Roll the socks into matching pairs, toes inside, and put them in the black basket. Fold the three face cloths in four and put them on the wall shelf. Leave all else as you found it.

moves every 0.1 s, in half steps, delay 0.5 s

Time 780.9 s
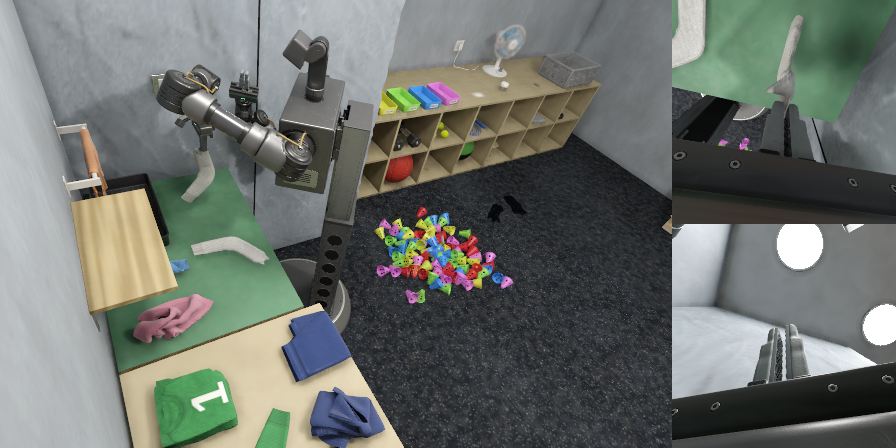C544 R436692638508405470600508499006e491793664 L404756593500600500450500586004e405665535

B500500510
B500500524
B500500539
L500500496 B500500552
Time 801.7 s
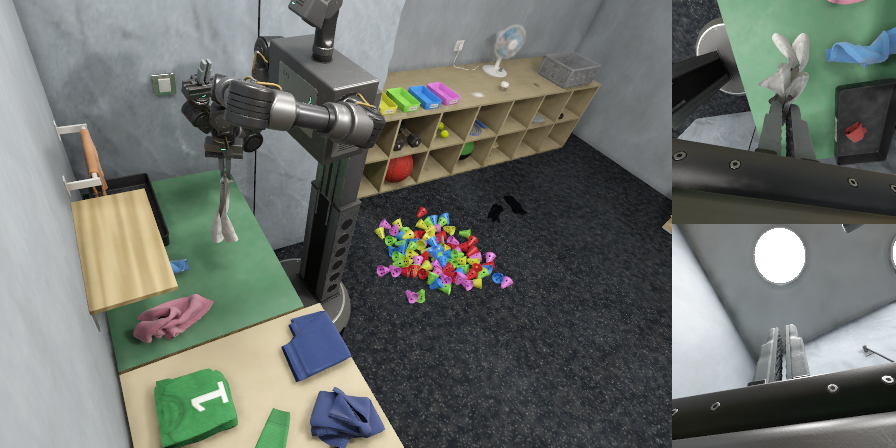C544 R419654565527405484571508569006e440755623 L441724518500600500401500485007e469630469

B500500526
L496500503 B500500511
R496500505
hold
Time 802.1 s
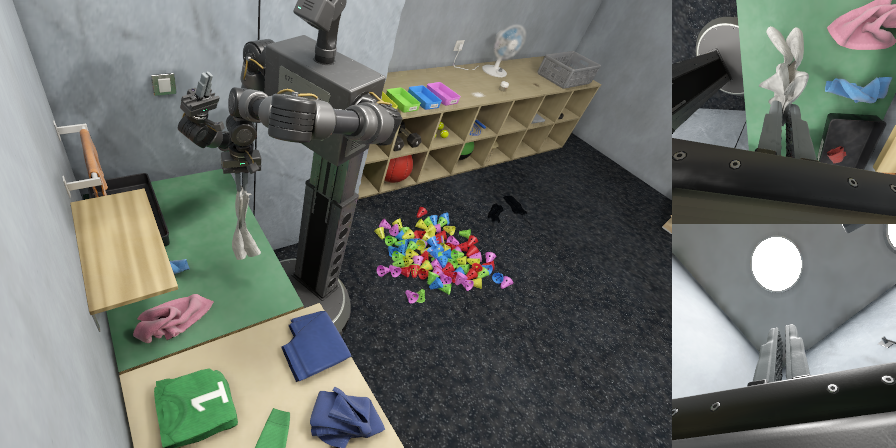C544 R424654545529405490556508583006e433755606 L456724503500600500406500465007e493630462

hold
hold
hold
hold
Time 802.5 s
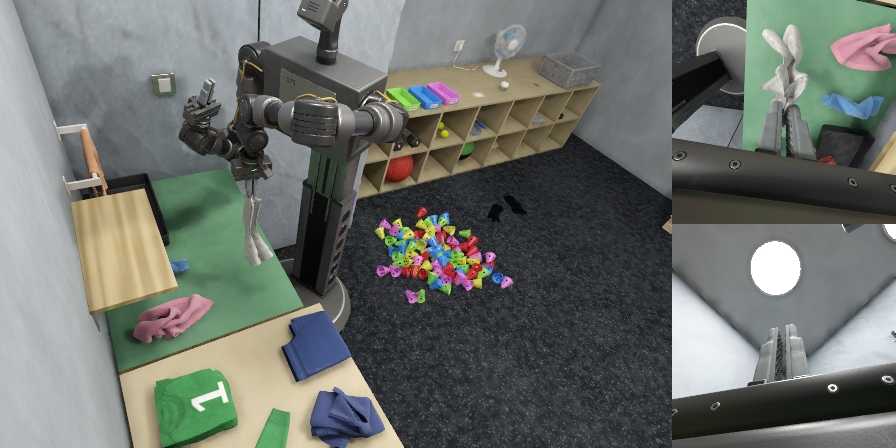C544 R428654538530405492548508587006e431755599 L463724499500600500410500457007e503630460

hold
hold
hold
hold
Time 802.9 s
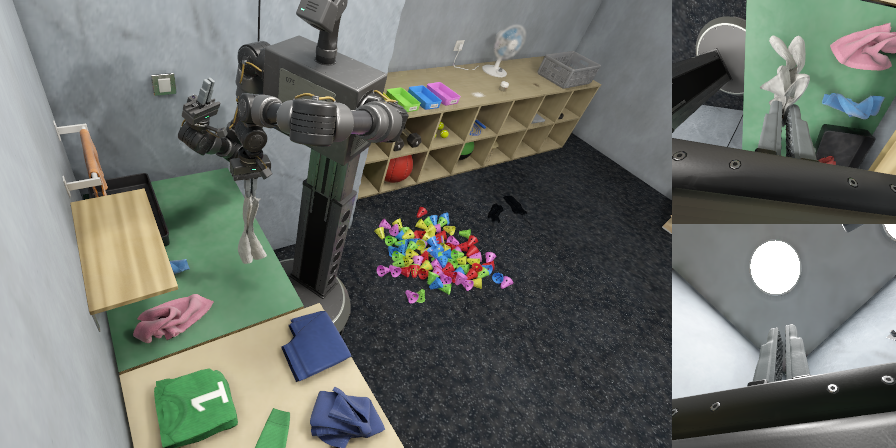C544 R427654538530405492548508587006e431755599 L462724499500600500410500457007e503630460

hold
hold
hold
hold
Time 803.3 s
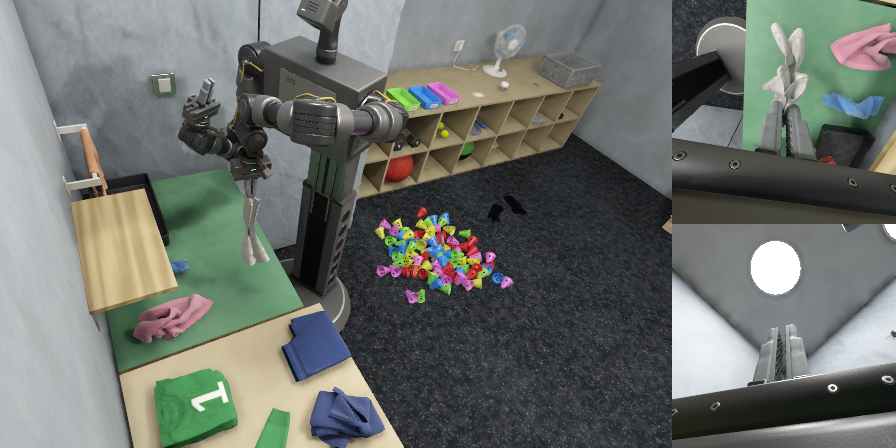C544 R427654538530405492548508587006e431755599 L463724499500600500410500457007e503630460

hold
hold
hold
hold
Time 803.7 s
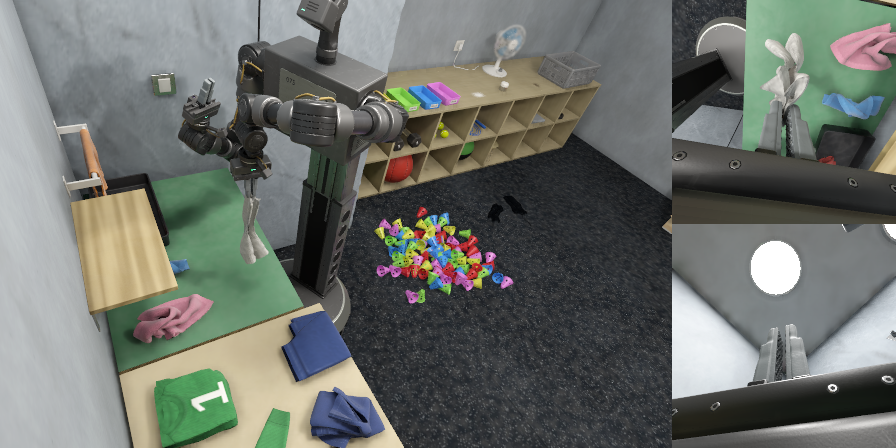C544 R427654538530405492548508587006e431755599 L463724499500600500410500457007e503630460

hold
hold
hold
hold
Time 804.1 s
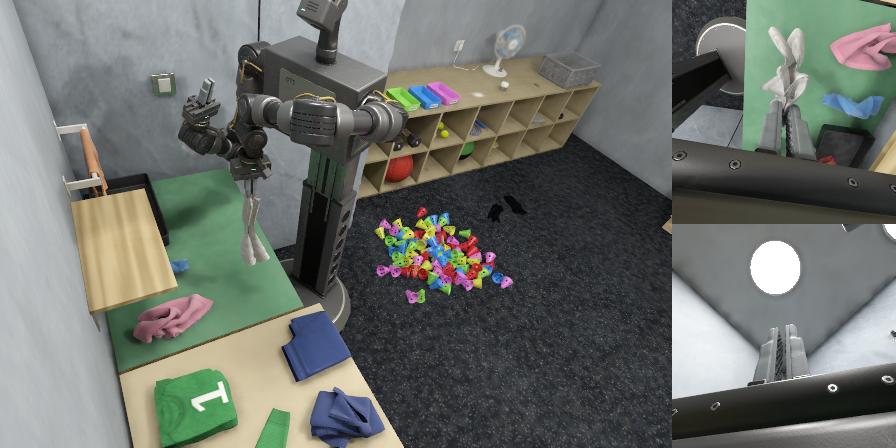C544 R427654538530405492548508587006e431755599 L463724499500600500410500457007e503630460

hold
hold
hold
hold
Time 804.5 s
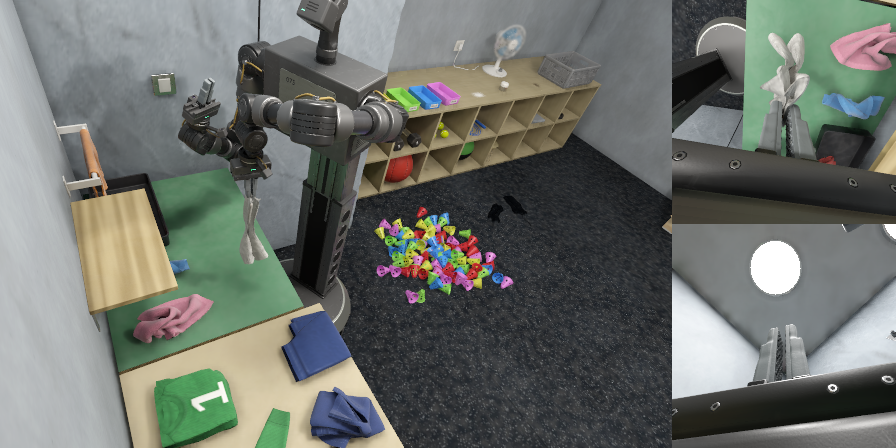C544 R427654538530405492548508587006e431755599 L463724499500600500410500457007e503630460

hold
hold
hold
hold
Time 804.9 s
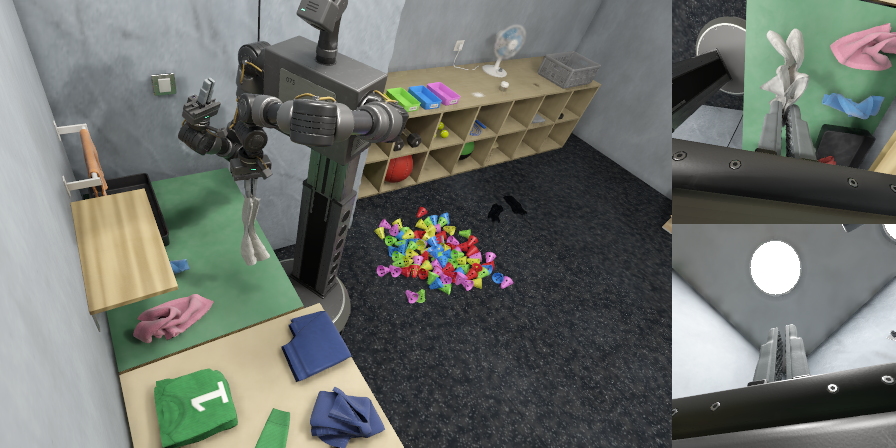C544 R427654538530405492548508587006e431755599 L463724499500600500410500457007e503630460

hold
hold
hold
R500500500500500500504 L500500500500496500500
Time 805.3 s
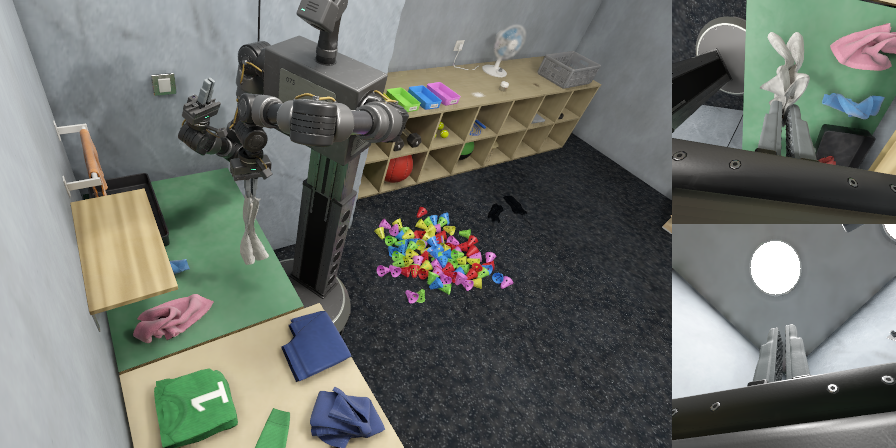C544 R427654538530405492548508587006e431755599 L463724499500600500410500457007e503630460

R498506499503500504500 L500500500500478500500
R497514496504502506508 L500500500500458500500
R493528492508502511500 L500500500500442500500
R490540489513504515504 L499500502500432500500
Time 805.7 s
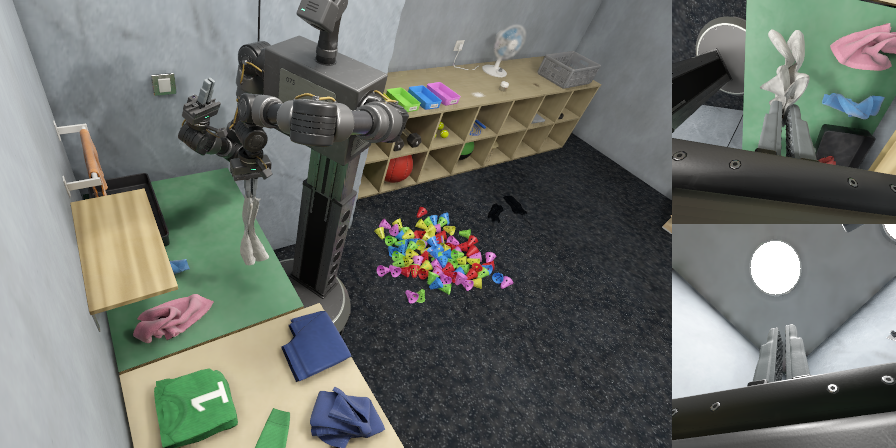C544 R427654538530405492548508587006e431755599 L463724499500600500410500457007e503630460

R487552485517506521500 L500500500500422500500
R486560482519506525504 L500500500500414500500
R484568482522506528500 L500500500500408500500e500488504
R485574480526506530503 L500500500500404500500e500478509
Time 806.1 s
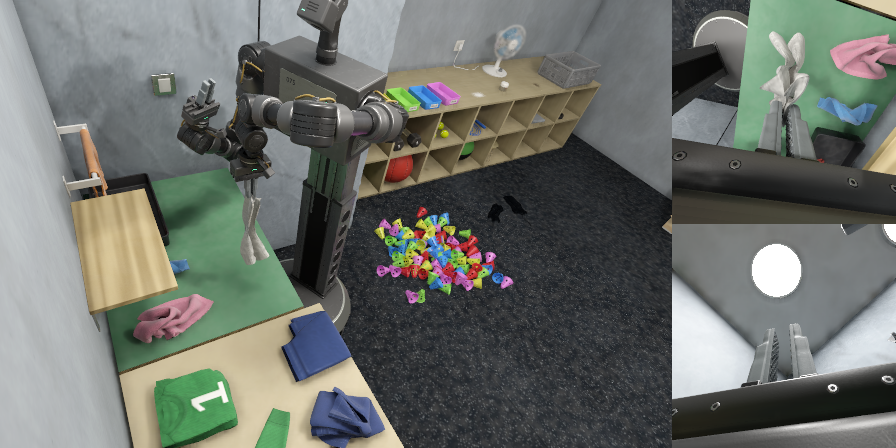C544 R427655538532406491548508587014e430755601 L463724499500600500416500445007e503631460

R489576482525508532500 L500498500500400500500
R491576482525508532504 L501500503500396500500
R493574481523508531500 L500500500500392500500
R497572483524506529505 L501500498500392500500
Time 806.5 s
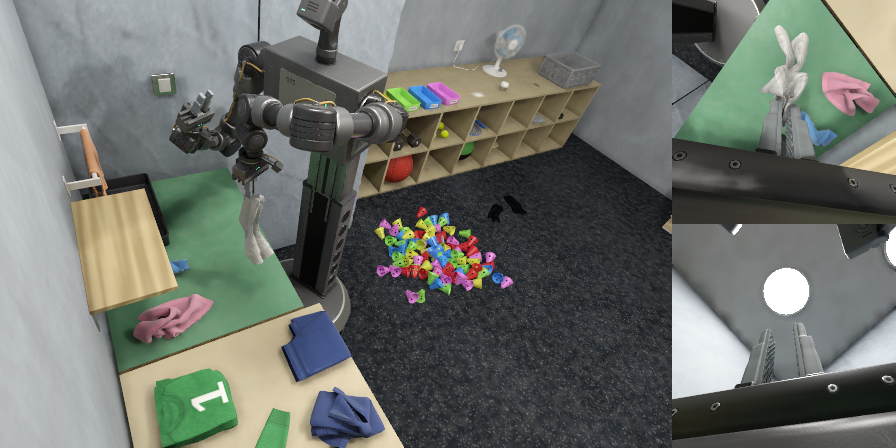C544 R425665535543412480551505586022e420752610 L463724499500600500455500411007e503633459

R503568484522504528500 L501500498500390500500e498488508
R510566487522502528506 L502500501500390500500
R520566485521502530500 L502498501498392499500e500490504
R529570480521500532506 L502498501500394500500
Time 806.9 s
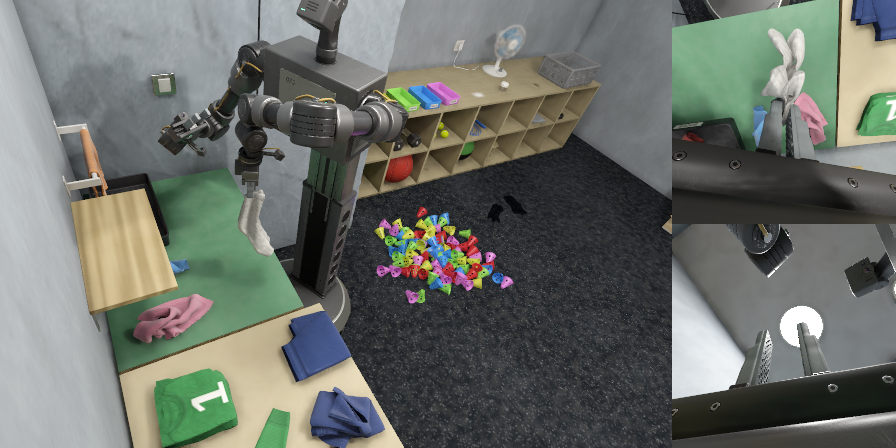C544 R422680531559428464554502584029e406743622 L463724499500600500521500402007e503631460

R535572472522500532500 L500500500500396500500
R539574468524500533506 L501500498500400500500
R542572467522500532500 L501500498500406500500e499488506
R541568468521500532506 L500500500500410500500e500478509
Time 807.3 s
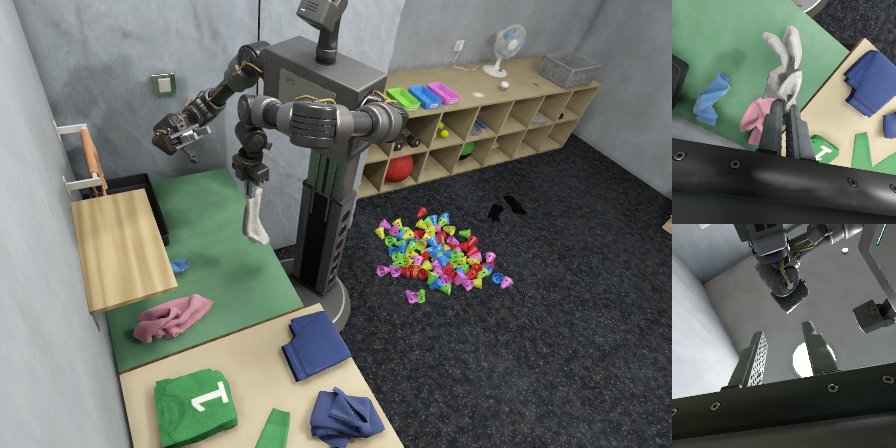C544 R422694528570447452557500582040e395734629 L463725499500600500582500443007e503631460

R537558473520500529500 L501500503500416500500
R532550478518500524506 L501500503500422500500
R524536482512500517500 L501500498500434500500
R518524486508500511500 L501500498500444500500
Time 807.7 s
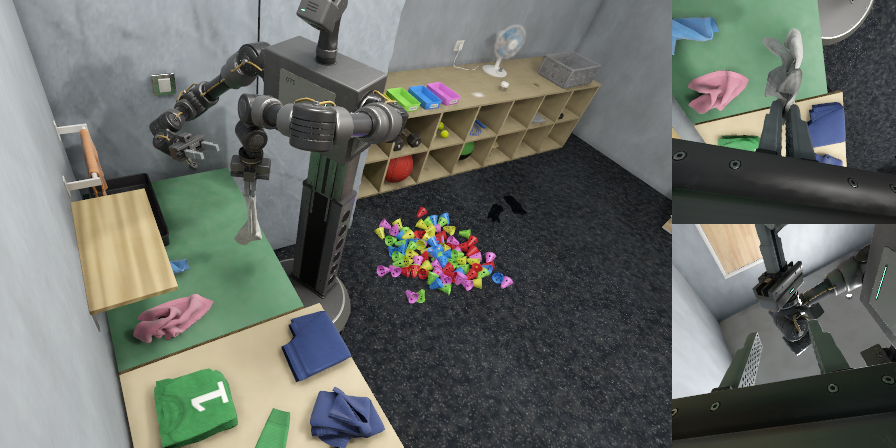C544 R428707524578467446557500582052e387728628 L463724499500600500600500503007e503633459

R510512493504500506500 L501500498500464500500
hold
L499498502
hold
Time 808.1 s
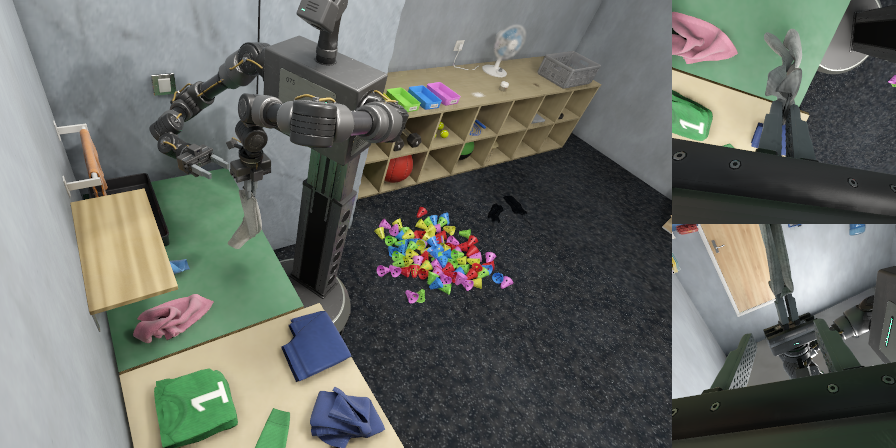C544 R436721518582494443557500582064e384726622 L463724499500600500577500564006e503631460

hold
hold
R501500498
hold
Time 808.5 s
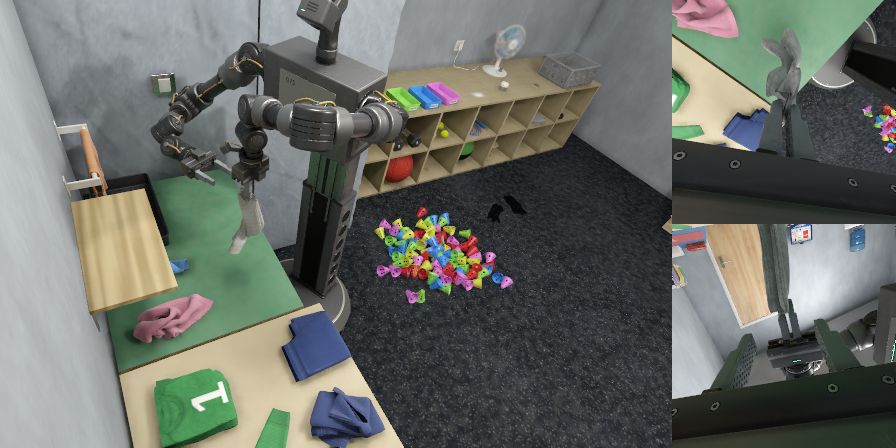C544 R438724516582500443557500582064e383726620 L463725499500600500557500582006e503633459

hold
hold
hold
hold
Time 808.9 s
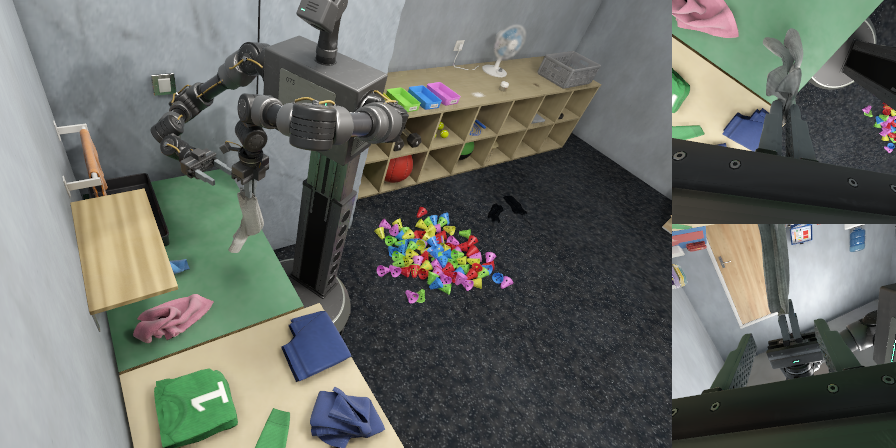C544 R438724516582500443557500582064e383726620 L463724499500600500557500582006e503632459

hold
hold
hold
hold
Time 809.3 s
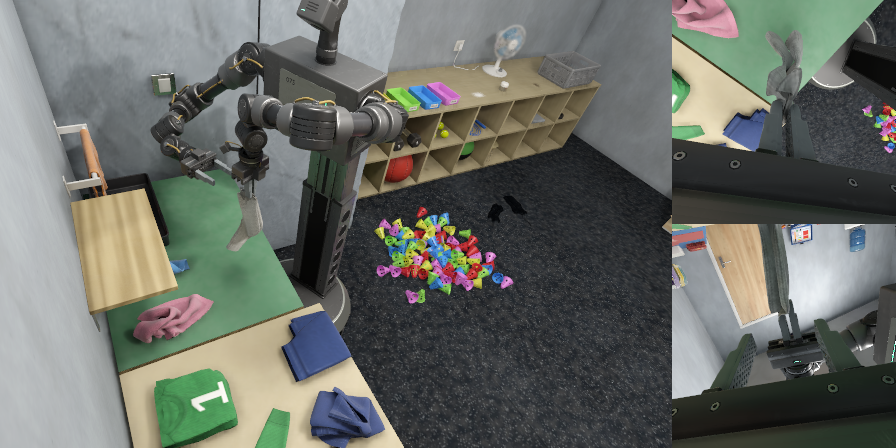C544 R438724516582500443557500582064e383726620 L463724499500600500557500582006e503632459

R510500493498500495503
R523500484493500490505
R539502474488500483500
R548502467485500480503
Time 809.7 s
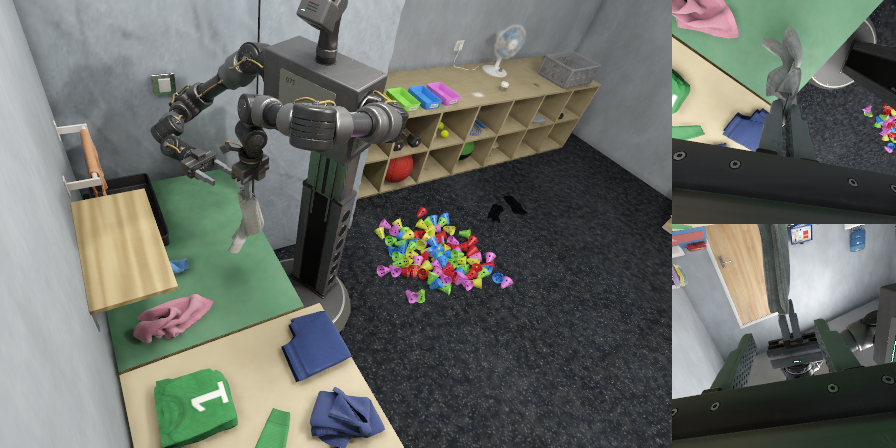C544 R438724516582500443557500582064e383726620 L463724499500600500557500582006e503632459

R552504465487500481500
R548502467490500484500
R541500473
R532498478
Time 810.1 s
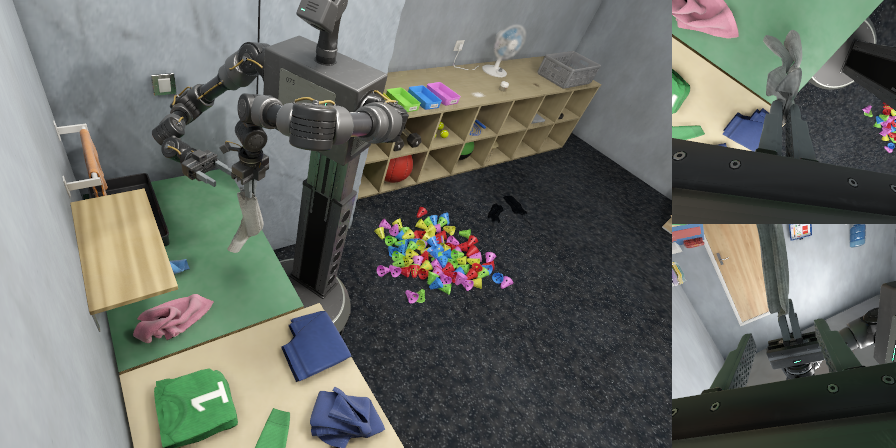C544 R439724515582498443557500582064e385728619 L462724499500600500557500582006e503632459

R530496479
R529494480
R526494481
R525494485e520514481
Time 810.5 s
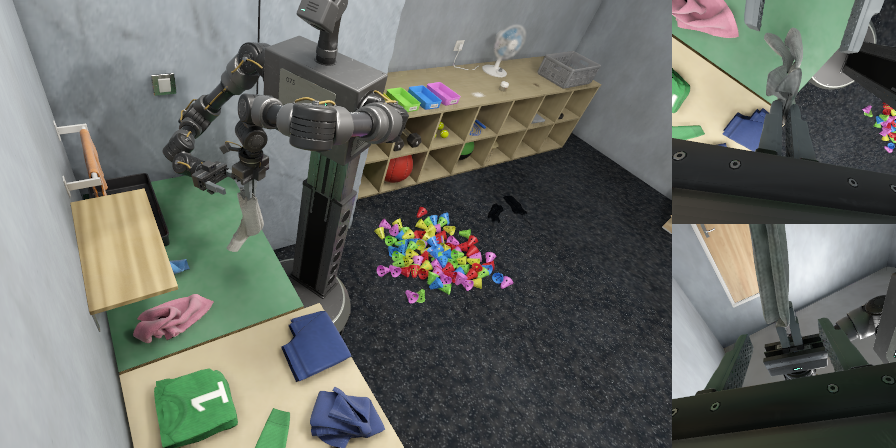C544 R449725509581482444557500582072e394737612 L463724499500600500557500582006e503632459

R518494489e518510486
R512496493e511506492
Re502502496
hold
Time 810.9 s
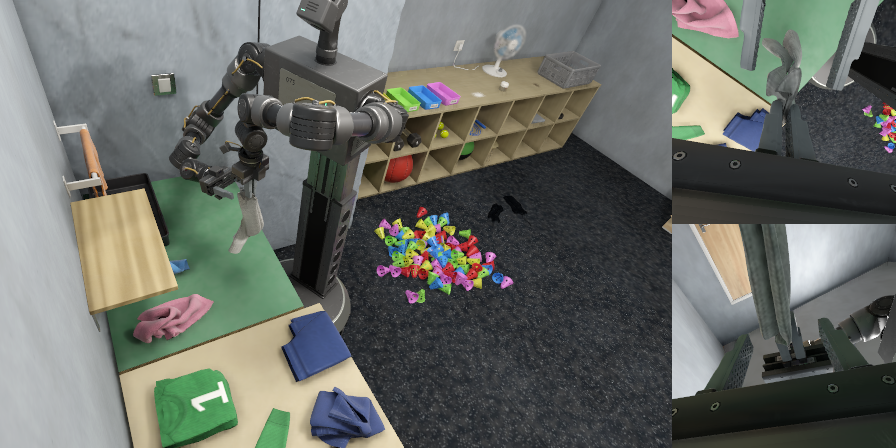C544 R456724504581479445557500582072e397740607 L463724499500600500557500582006e503632459

hold
R500500500500500500460
R500500500500500500460
R500500500500500500460
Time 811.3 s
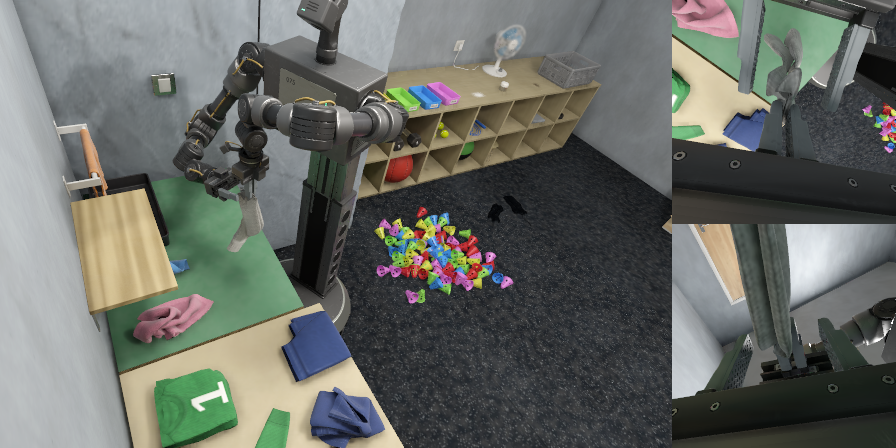C544 R460723501581480444557500582072e400742604 L463724499500600500557500582006e503632459

R500500500500500500460
R500500500500500500460
R500500500500500500464
hold
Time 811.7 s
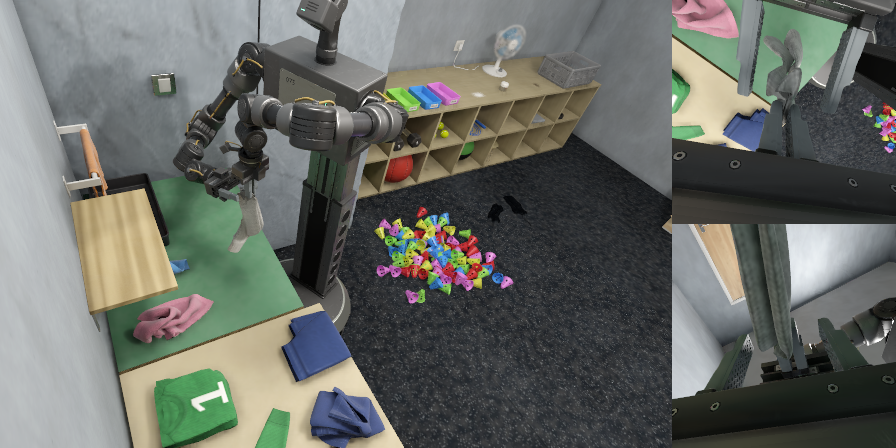C544 R460723501581480444557500582072e400742604 L462724499500600500557500582006e503632459

hold
hold
hold
hold
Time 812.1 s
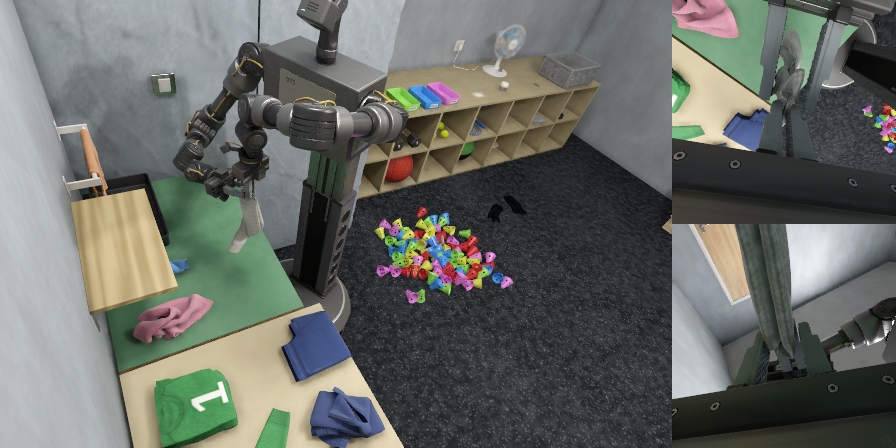C544 R460723501581480444557500582031e400742604 L463724499500600500557500582006e503632459

hold
hold
hold
hold
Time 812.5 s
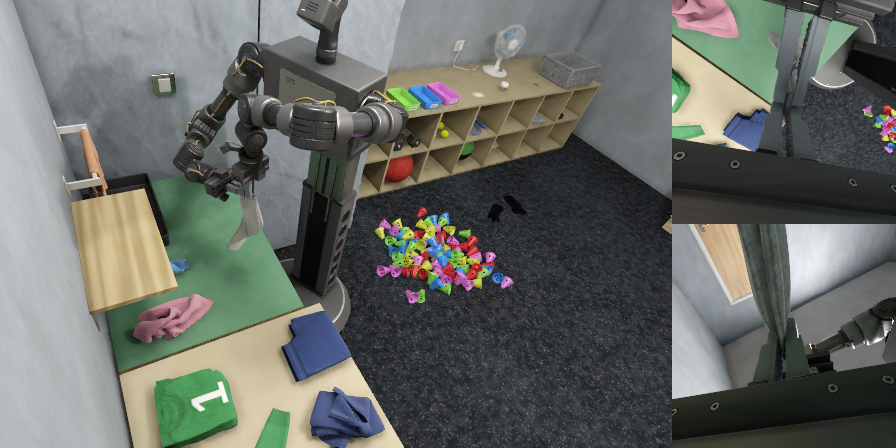C544 R460723501581480444557500582006e400742604 L463724499500600500557500582006e503632459

hold
hold
hold
hold
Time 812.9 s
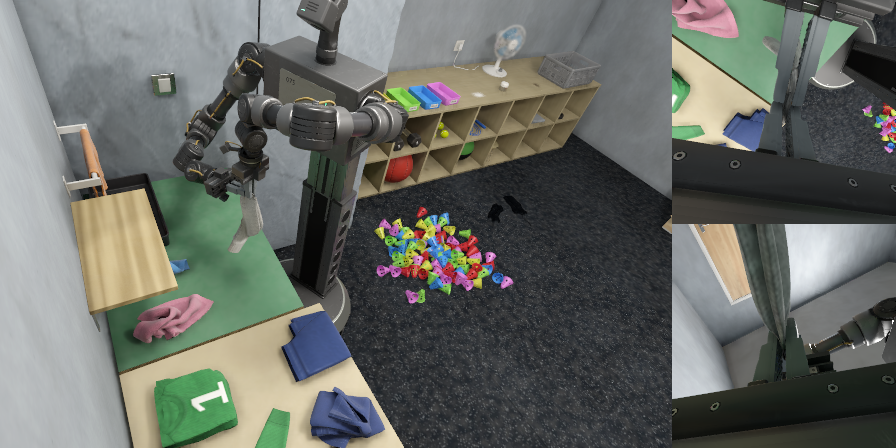C544 R460723501581480444557500582006e400742604 L463724499500600500557500582006e503632459

hold
hold
hold
hold
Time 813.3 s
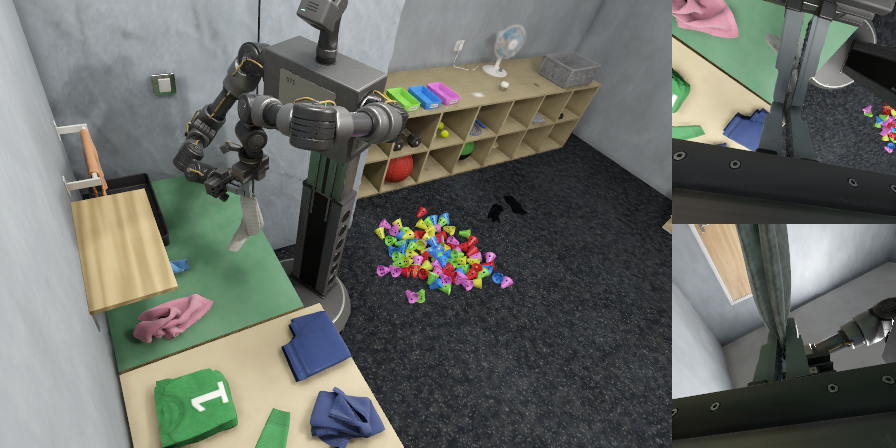C544 R460723501581480444557500582006e400742604 L463724499500600500557500582006e503632459

hold
L502500501500500500520
hold
hold
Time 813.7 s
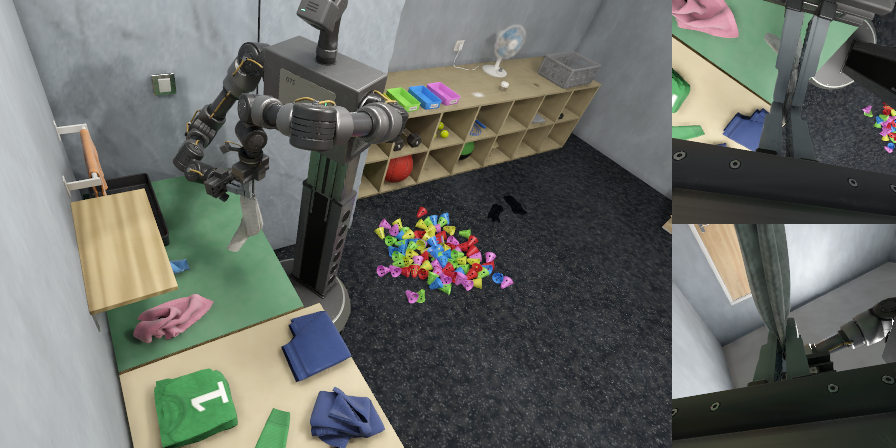C544 R460723501581480444557500582006e400742604 L463724499500600500557500582006e503632459

L500500500
L500500500500500500507
L508498493
L520496485500500500507
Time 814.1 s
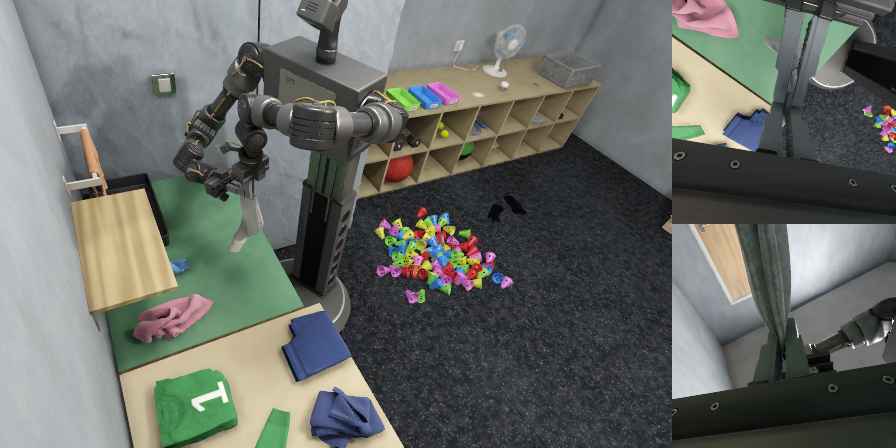C544 R460723501581480444557500582006e400742604 L463724499500600500557500582011e503632459

L534494474e534490478
L544494467500500500506e543490474
L546496467501500503500e553494467
L543502469504500506505e561506460
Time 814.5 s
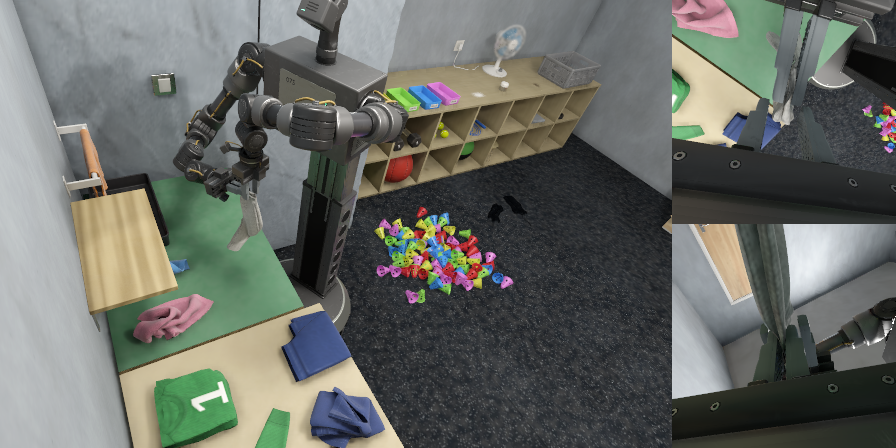C544 R460723501581480444557500582006e400742604 L463724499500600500557500582033e503632459

L540510470509500513500e574518455
L538516471514500518505e592532444
L538522471518500524500
R503500499 L537524473520500527505
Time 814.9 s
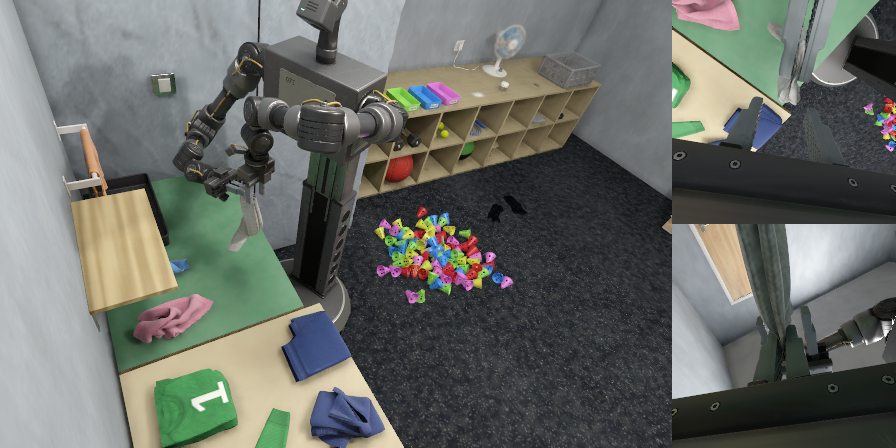C544 R460723501581480444557500582006e400742604 L468723495500600500557500582046e509631456

L536528475521500530500
L531530477522500532506
L526532481522500532500
L521530483522500532503
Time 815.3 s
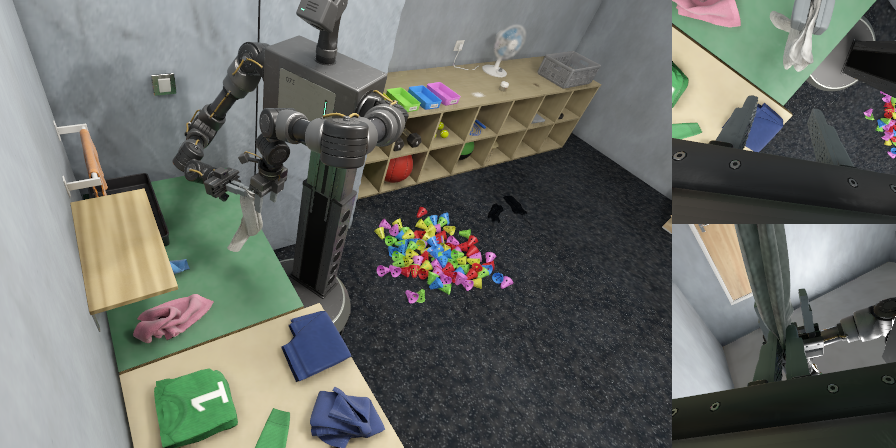C544 R460723501581480444557500582006e400742604 L476725489492600505557500582056e524634446

L515530487522500532500
L510532489521500530500
L505538494520500529500
L503544495521500530504
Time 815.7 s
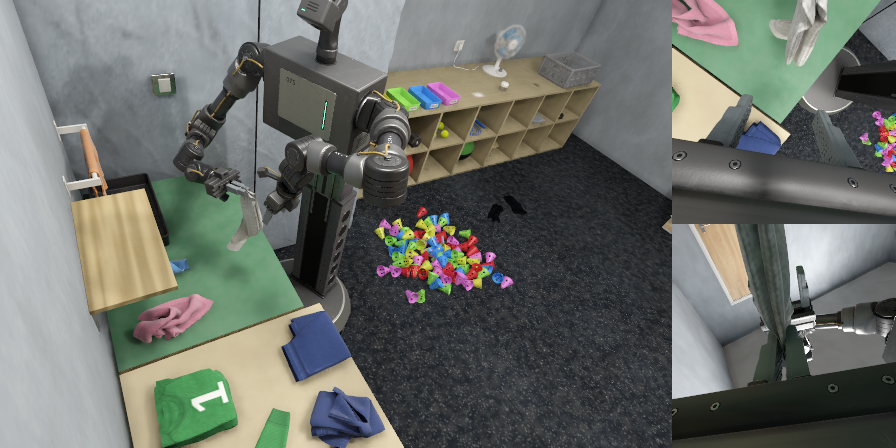C544 R460723501581480444557500582006e400742604 L483730484473594519557500582067e550648436

L502552496522498532500
L502558496523498535500e557572529
L502562496523500535500e543566527
L502564496524500533503
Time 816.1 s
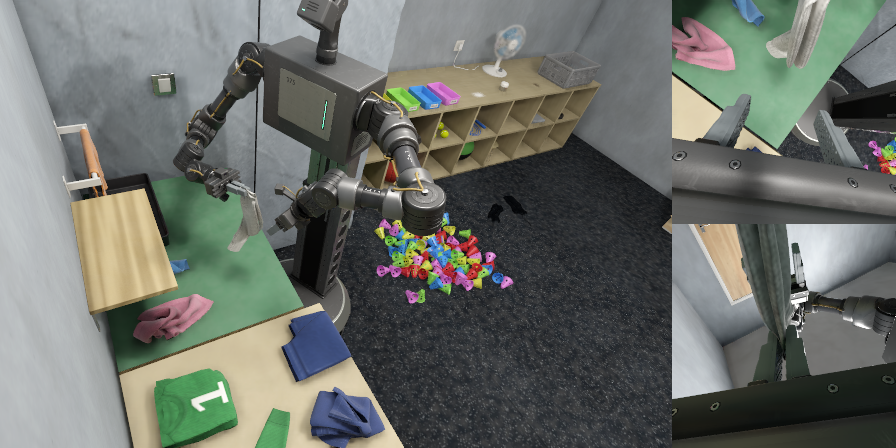C544 R460723501581480444557500582006e400742604 L486736481455584531557500582070e575665436

L502564496522500532500
L501560498521500530500
L501554498519500526500
L501546498516498523503
